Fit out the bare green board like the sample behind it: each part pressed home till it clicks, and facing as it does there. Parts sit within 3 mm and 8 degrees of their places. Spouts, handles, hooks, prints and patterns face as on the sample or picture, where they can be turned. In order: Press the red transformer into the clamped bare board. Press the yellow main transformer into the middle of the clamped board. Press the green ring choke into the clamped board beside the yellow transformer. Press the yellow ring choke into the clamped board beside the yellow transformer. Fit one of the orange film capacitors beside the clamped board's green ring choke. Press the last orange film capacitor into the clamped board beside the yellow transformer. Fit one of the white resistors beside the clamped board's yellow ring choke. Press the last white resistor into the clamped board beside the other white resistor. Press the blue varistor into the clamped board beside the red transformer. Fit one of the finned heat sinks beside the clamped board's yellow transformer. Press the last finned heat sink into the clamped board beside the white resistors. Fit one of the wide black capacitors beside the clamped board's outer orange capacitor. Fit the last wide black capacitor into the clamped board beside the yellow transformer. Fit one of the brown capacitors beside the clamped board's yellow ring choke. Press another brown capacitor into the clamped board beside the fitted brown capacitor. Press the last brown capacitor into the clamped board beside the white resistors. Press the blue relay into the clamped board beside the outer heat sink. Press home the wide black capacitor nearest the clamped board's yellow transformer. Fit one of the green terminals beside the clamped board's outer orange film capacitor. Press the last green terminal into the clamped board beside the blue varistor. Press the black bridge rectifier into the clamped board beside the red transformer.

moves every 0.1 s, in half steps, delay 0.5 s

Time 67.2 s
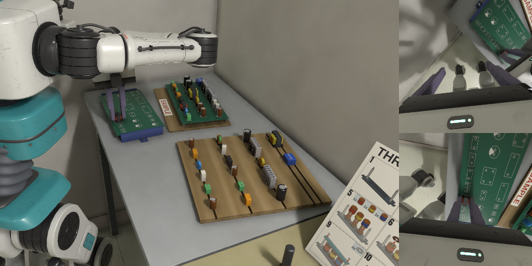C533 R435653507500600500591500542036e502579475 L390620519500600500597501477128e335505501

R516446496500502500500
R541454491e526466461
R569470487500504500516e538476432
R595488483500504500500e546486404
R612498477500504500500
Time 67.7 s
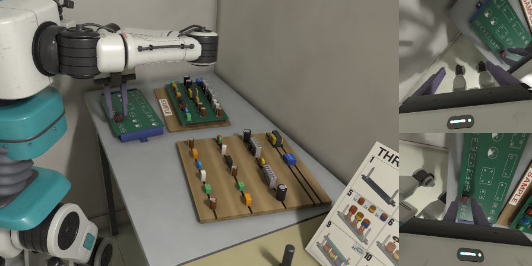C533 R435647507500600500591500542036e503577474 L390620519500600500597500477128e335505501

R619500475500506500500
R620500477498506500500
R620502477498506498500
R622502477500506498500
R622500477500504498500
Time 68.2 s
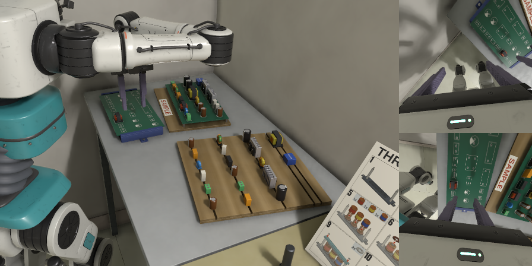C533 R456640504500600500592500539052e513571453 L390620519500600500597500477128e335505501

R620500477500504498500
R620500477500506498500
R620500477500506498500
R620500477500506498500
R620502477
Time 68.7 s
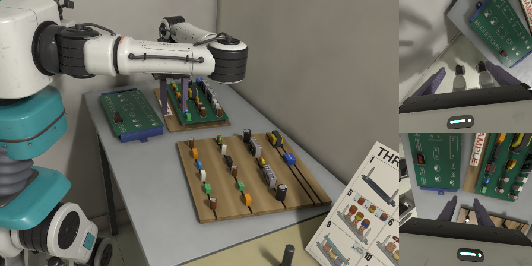C533 R489640497499600500594501534052e515569427 L390620519500600500597500477128e335505501

R620500477502504498500
R620500477502506498500
R620500477500506498500
R618502477500506498500
R607502482500504498500
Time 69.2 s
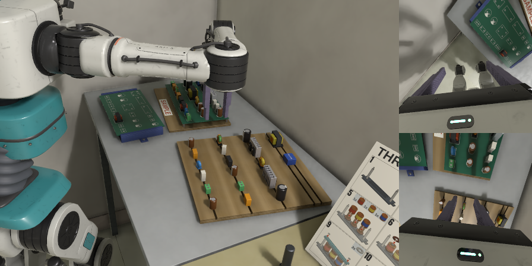C533 R522640491499600500596501529052e514568417 L390620519500600500597500477128e335505501

R591506486500504498500
R563514490
R540520495
R518522500
R507518503
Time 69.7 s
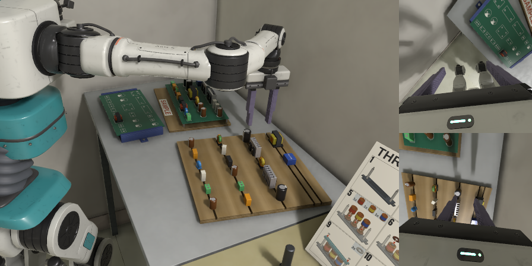C533 R554640484499600500597501524052e515569421 L390620519500600500597500477128e335505501

R500512502
hold
R500502500
hold
hold
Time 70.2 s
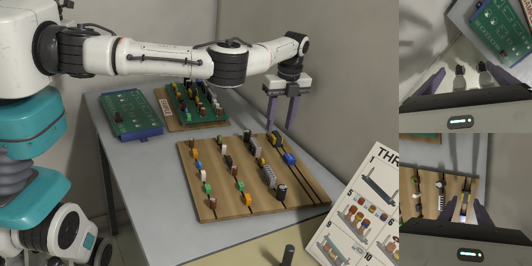C533 R564645483499600500597501523052e515571427 L390620519500600500597500477128e335505501

hold
R498512500
R498524500
R500532502
R500534500
R500528500
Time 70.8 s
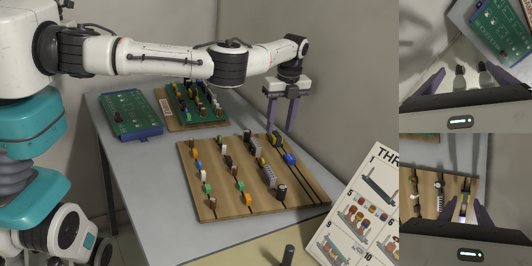C533 R564646483500600500597500523052e515571427 L390620519500600500597500477128e335505501

R500520500500502500460
R500510500500502500460
R500502500500500500460
hold
R500500500500500500463
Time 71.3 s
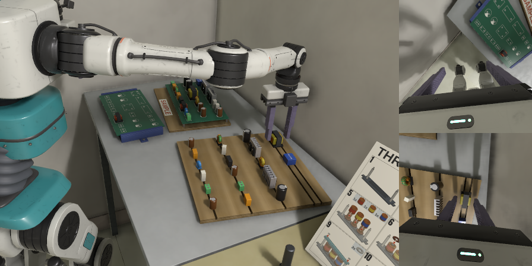C533 R564654483500600500597500523052e515572428 L390620519500600500597500477128e335505501

hold
R500498500
R500486500
R497470503
R479444507
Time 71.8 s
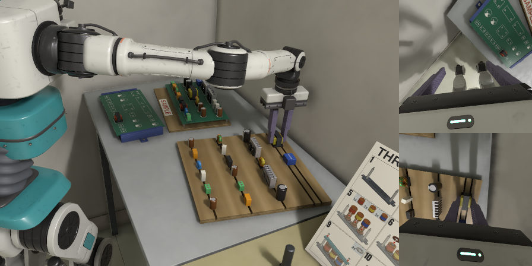C533 R564655483500600500598500522031e515572428 L390620519500600500597500477128e335505501

R458426516500498500500
R430432528500496500500
R402450539500494500500
R387474544500494500500
R379492546498494502500
R376500549499494504500
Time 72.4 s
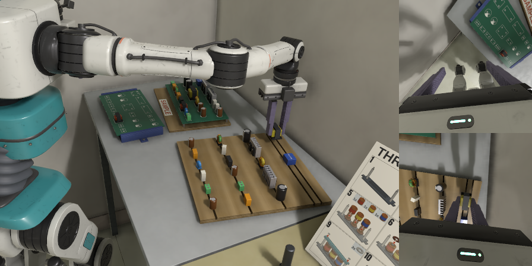C533 R560644485500600500597500522031e515570424 L390620519500600500597501477128e335505501

R374502549500494502500
R374502549500494502500
R376500549
R376500549500496502500e503508561
R376502549500494502500e498506574
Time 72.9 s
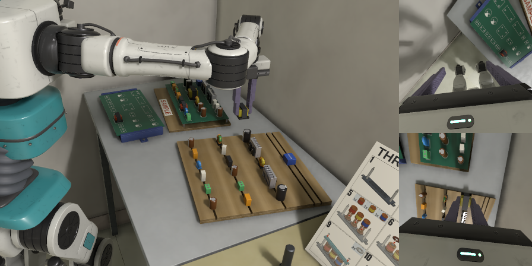C533 R530637496501600500596499528031e515569423 L390620519499600500597501477128e335505501

R376500549500494502500
R376500549500494502500
R378500548500494502500
R378500548500494502500
R378500548500494502500
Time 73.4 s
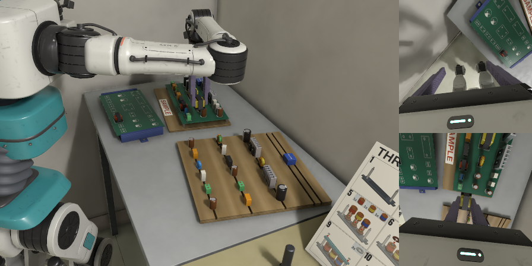C533 R495637509501600500595499532031e515571437 L390620519499600500597501477128e336505501

R379502546500494500500e454504603
R392514541500494500500
R408526537
R434536525500498502500
R458542516502498502500
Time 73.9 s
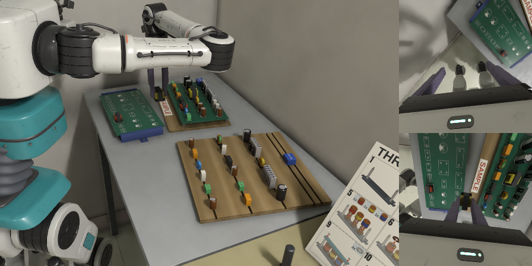C533 R461637522500600500593500538031e508576464 L390620519499600500597501477128e336505501

R481536508502498502500
R494528501
R500516500
R500508500
hold
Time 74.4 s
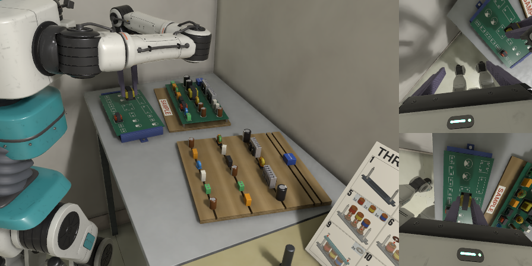C533 R439644531500600500591500541031e496580482 L390620519500600500597501477128e335505501

hold
hold
R502506500
R502512500
R500514500
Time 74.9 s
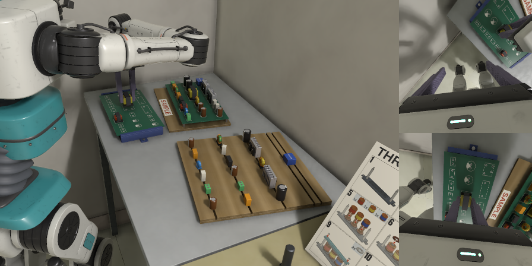C533 R439649531500600500591500541031e496582482 L390620519500600500597500477128e335505501

R500512502
R500508500
hold
hold
R500506500
R500514500
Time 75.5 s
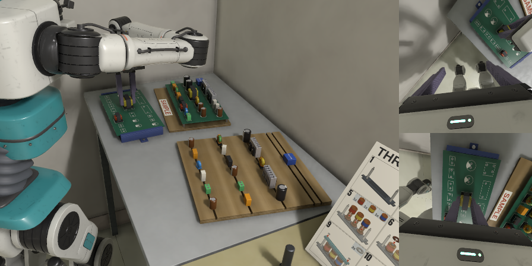C533 R439651531500600500591500541031e496583482 L390620519500600500597500477128e335505501

R500520498
R500526498
R500534498
R500540498
hold
hold
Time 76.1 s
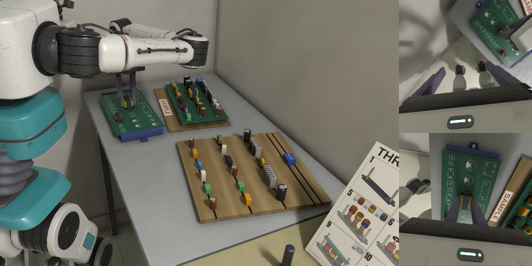C533 R439652531500600500591500541031e496583482 L390620519500600500597500477128e335505501

R500522498
R500506500500500500513
R500504500
R500502500
hold
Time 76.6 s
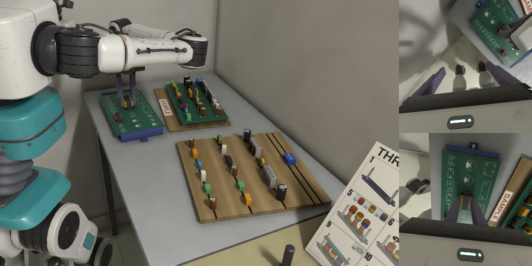C533 R439652531500600500591500541031e496583482 L390620519500600501597500477128e336505501

hold
hold
hold
R500490500
R500476500
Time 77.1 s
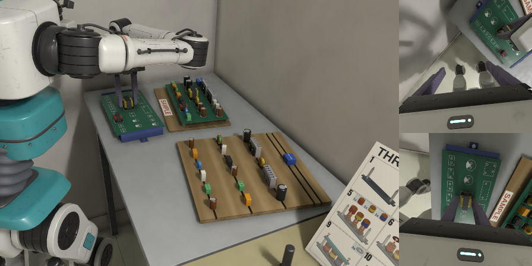C533 R439652531500600500591500541044e496583482 L390620519500600500597500477128e335505501

R502458500
R509446496
R529456481500502500500
R550474468500504500488
R577488452498506500500
R597496439498508500500
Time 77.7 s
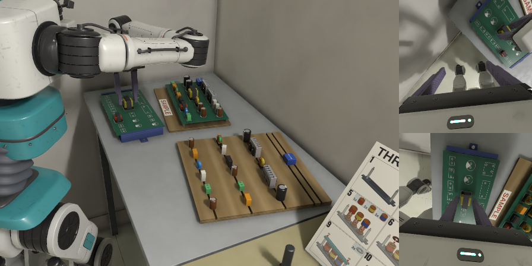C533 R439647531500600500591500541044e496581482 L390620519500600500597500477128e335505501

R607500431500508500500
R611502428500508500500
R613502427498508500500
R613500429498508498500
R613500429500508498500
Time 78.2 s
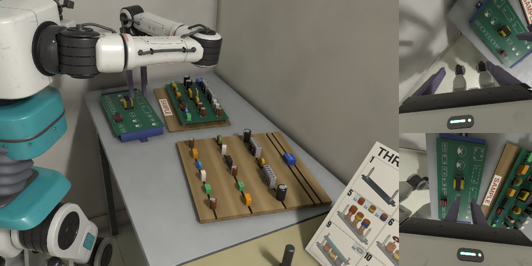C533 R456640521500600500593500537032e507577466 L390620519500600500597500477128e335505501

R611500428500508500500
R611500430498508500500
R610500432498508498500
R599504439500506498500
R586508446500506498500
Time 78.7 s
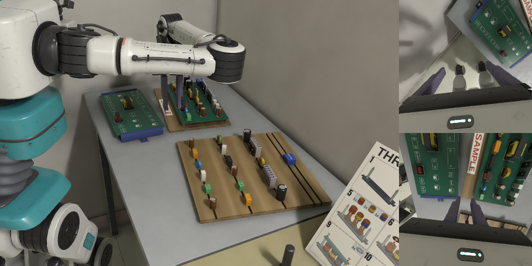C533 R486640501500600500595500530032e515572432 L390620519500600500597500477128e335505501

R561516460
R537524475500504498500e496502480
R518526488
R506520499500500500500
R500512500
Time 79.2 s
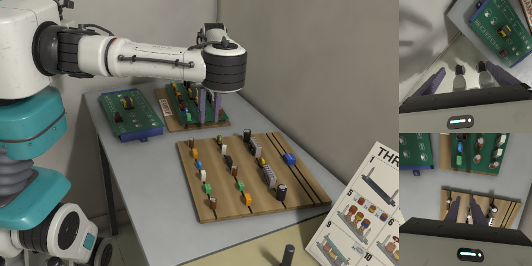C533 R514641484500600500597500524032e512565409 L390620519500600500597500477128e335505501

R500506502
R500502500
hold
hold
hold
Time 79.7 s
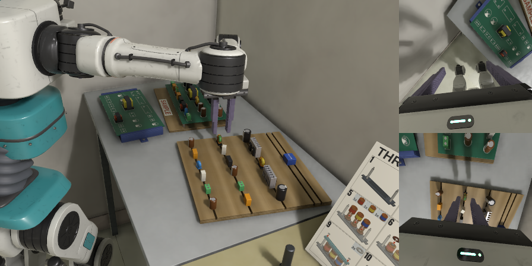C533 R520647481500600500597500522032e511565407 L390620519500600500597500477128e335505501

R498512500500498500500
R496524501500496500500
R496532501500496500500
R498534500500496500500
R498528500
R500518500500500500468
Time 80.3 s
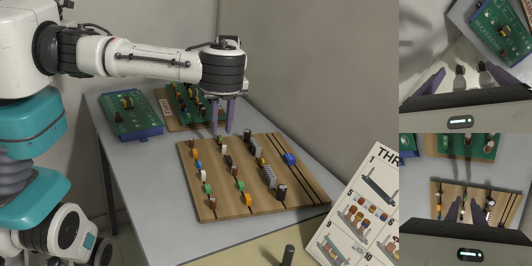C533 R519648481500600500597500523032e511566407 L390620519500600500597500477128e335505501

R500508500
hold
R500500500
hold
hold
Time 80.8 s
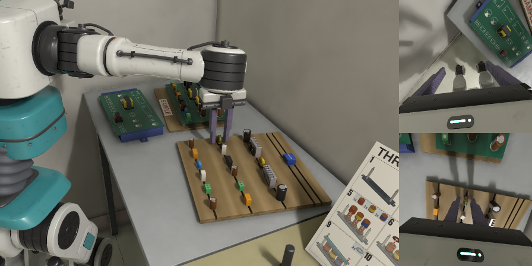C533 R519655481500600500597500526032e512566409 L390620519500600500597500477128e335505501

R500498500
R500488500
R497472503
R480448511500498500500
R460430521
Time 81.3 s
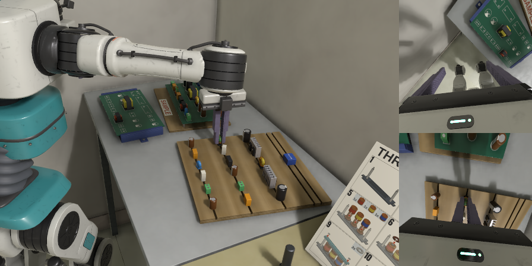C533 R519656481500600500597500525010e512566409 L390620519500600500597500477128e335505501

R431436538500496500500
R406454554
R391476562498494500500
R384492565498494500500
R380500568500494502500
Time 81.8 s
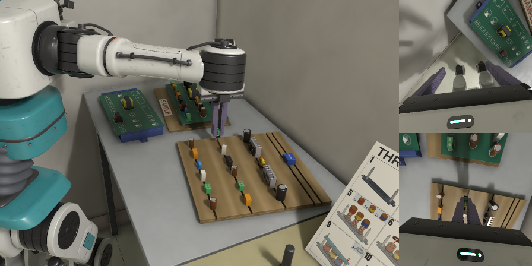C533 R514645483500600500597500526010e512566409 L390620519500600500597501477128e335505501

R378502569500494502500e502522616
R380502566500494502500e488516628
R382500566502494500500
R380500566502494502500
R380498568500494502500
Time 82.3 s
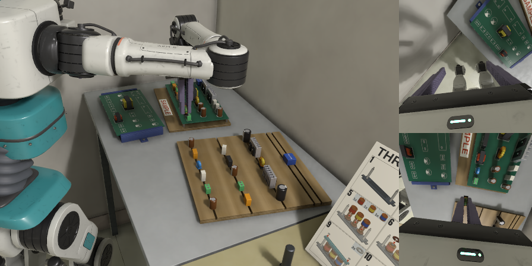C533 R485639499500600499595500531010e515572431 L390620519499600500597501477128e336505501

R380500568500494502500
R382502566502494502500
R394510559502494500500
R409522549502494500500
R434534535
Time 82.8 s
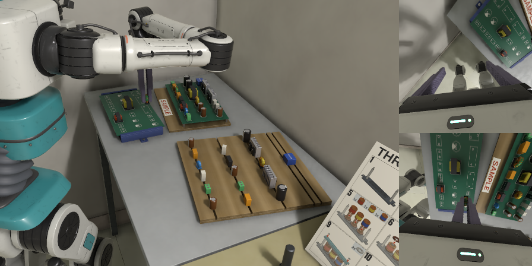C533 R452639518500600499593500536010e507576467 L390620519499600500597501477128e335505501

R460540523
R484536512
R495528503500498502500
R500516500
R500508500
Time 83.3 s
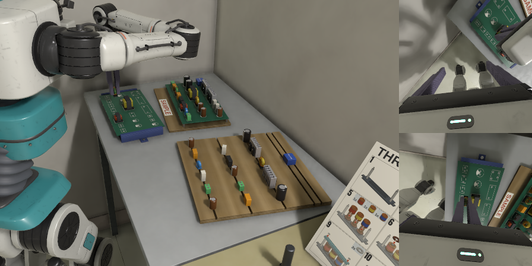C533 R425643532501600499591499541010e488580491 L390620519500600500597501477128e335505501

hold
hold
hold
R500506500
R500512500
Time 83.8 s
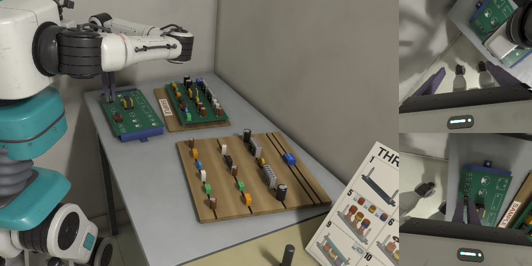C533 R423649533500600500591500542010e486584492 L390620519500600500597501477128e335505501

R500514500
R500512500
R500508500
hold
hold
R500500500
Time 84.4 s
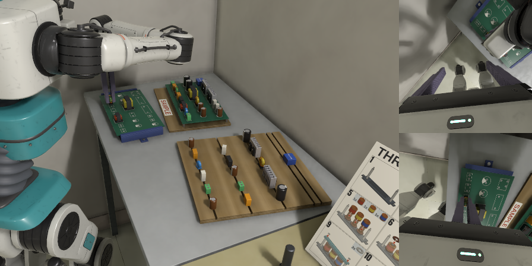C533 R423652533500600500591500542010e486585492 L390620519500600500597500477128e335505501

R500502500
R500506500
R500514500
R500520498
R500526498
R500532498
R502538498
R502540498
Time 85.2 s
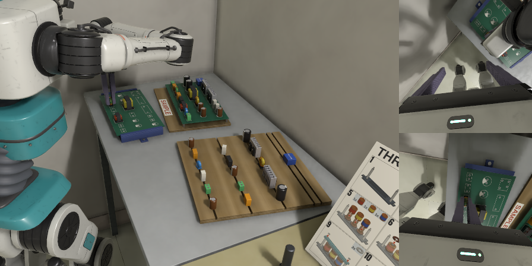C533 R423653533500600500591500542010e485585492 L390620519500600500597500477128e335505501

R500538498
hold
hold
R500520498
R500506500498500500513
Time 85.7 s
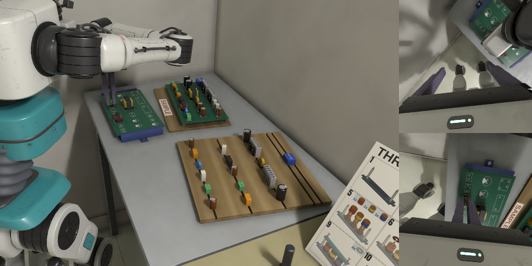C533 R423653533500600500591500542010e485585491 L390620519500600501597500477128e335505501

R500504500
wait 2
R500498500
R500488500
R500474500
R502458500
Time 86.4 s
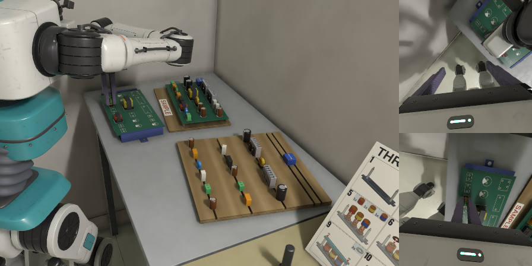C533 R423653533500600500591500542023e486586491 L390620519500600500597501477128e335505501

R505448497
R518456488500502500500
R536474478500502500509
R563488459500504500500e556484448
R588498443
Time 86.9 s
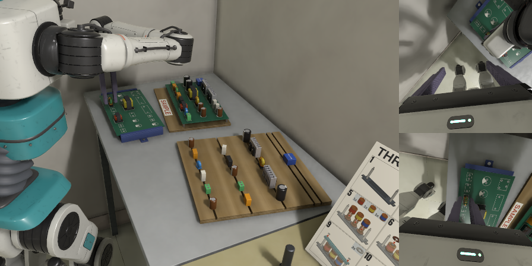C533 R423650533500600500591500542023e486583492 L390620519500600500597500477128e335505501

R602500434500504500500
R609502428498506500500
R611502428498506500500
R611500428498504498500
R611500428498504498500
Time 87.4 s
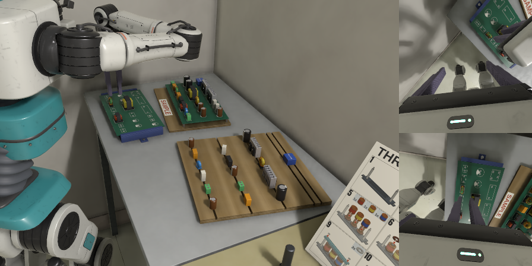C533 R434641526500600500592500539023e498578481 L390620519500600500597500477128e335505501

R611500428498506500500
R611500428500506500500
R611500428500506498500
R611500430498506498500
R611500430498506498500
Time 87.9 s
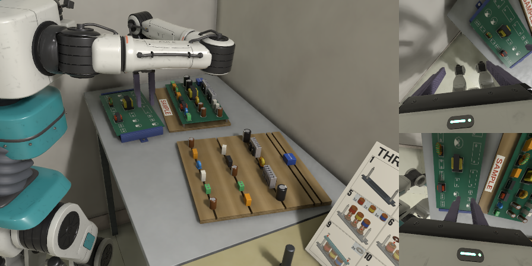C533 R464641507500600500593500536032e514575446 L390620519500600500597500477128e335505501

R611500428500504498500
R610502426500504500500e471480418
R611500428500506500500e473490434
R611500430500506498500
R611502430500504498500
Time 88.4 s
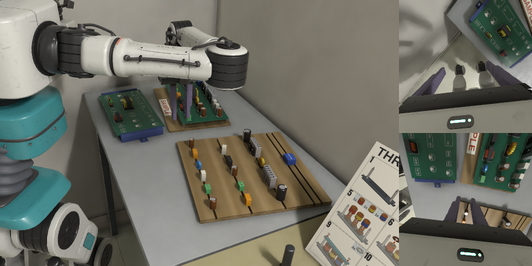C533 R494641488500600500595500530032e513566413 L390620519500600500597500477128e335505501

R607502431498504498500
R597500437498504498500
R584504446500504498500
R559514462
R538520477e500510500
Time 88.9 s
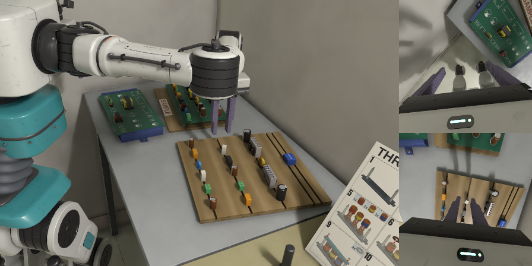C533 R525641468499600500597500526032e506562395 L390620519500600500597500477128e336504501

R518520490e500510500
R506516499
R500510500
R498506500
hold
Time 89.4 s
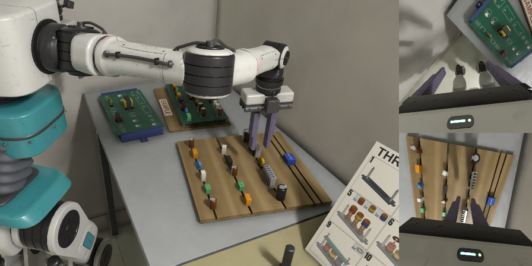C533 R547643454499600500597501523032e505562394 L390620519500600500597500477128e336504501

hold
R500500500
hold
R500502500
R500512500500498500500
